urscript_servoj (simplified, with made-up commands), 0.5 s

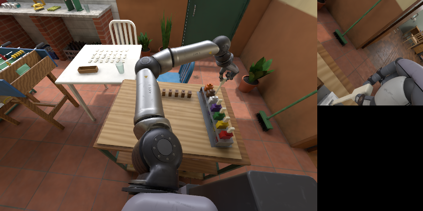R joints 112 71 -118 88 74 -61 16, -235 -578 1026, 0 -1 -100, -100 -9 0, 5, tips 13 27 104, 14 52 105, 6 38 53, -9 36 47. Torso joints 753. Base. Head -85 52. Camera 55 -78 1419, 5 -61 -79, -100 -9 0
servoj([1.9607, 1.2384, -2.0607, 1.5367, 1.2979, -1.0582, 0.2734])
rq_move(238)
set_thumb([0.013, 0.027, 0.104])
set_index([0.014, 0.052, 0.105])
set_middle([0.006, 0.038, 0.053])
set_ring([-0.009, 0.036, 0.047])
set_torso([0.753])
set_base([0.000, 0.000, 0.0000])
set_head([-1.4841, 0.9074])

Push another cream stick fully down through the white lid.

servoj([1.9615, 1.2442, -2.0456, 1.5371, 1.2926, -1.0427, 0.2862])
rq_move(255)
set_thumb([0.015, 0.042, 0.098])
set_index([0.016, 0.037, 0.100])
set_base([0.000, 0.000, -0.0001])
